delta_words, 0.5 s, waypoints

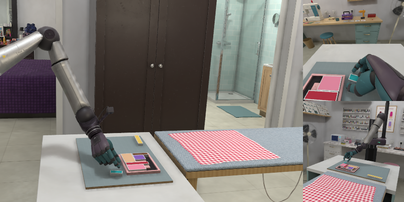R -99 548 1255, 63 77 3, 5 0 -100, 20, tips 15 22 125, 15 71 125, 7 43 74, -10 40 66, -22 39 60. Base. Camera 604, 1 23 97, 100 -6 0

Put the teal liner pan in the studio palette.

R left 8 down 11 near 14 cw 1 close 1t500500500i500500500m500500500r500500500l500500500 B500500500
